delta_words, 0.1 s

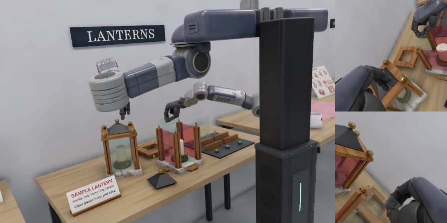R -14 372 1339, -25 95 21, -75 -33 57, 0, tips 20 55 114, 21 66 127, 4 62 125, -10 40 66, -22 39 60. L -203 265 1126, 1 100 0, -3 0 -100, 62, tips 15 -8 125, 24 -85 125, 6 -85 126, -10 -40 66, -21 -39 60. Base. Camera 591, -2 23 97, 100 8 0

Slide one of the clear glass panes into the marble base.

R down 23 away 1 tipaway 0t500511493i500491498m500495498r499500500l501500499 L right 0 close 1t500501500i500500500m500500500r500500500l500500499 B500500500
